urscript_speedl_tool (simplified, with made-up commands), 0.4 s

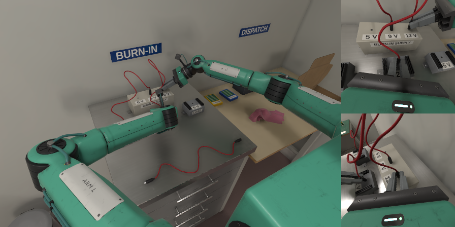R -20 551 832, -81 57 -10, -14 -1 99, 10. L -31 585 683, -14 56 82, 99 0 17, 10. Base. Camera 648, 1 66 75, 100 -2 0

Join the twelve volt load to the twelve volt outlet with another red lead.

right: speedl(in_tool([-0.013, -0.001, 0.012, 0.00, -0.01, 0.00]), a=5)
right: rq_move(254)
left: speedl(in_tool([-0.015, 0.000, 0.011, 0.00, -0.02, -0.01]), a=5)
left: rq_move(255)
set_base([0.000, 0.000, 0.000])
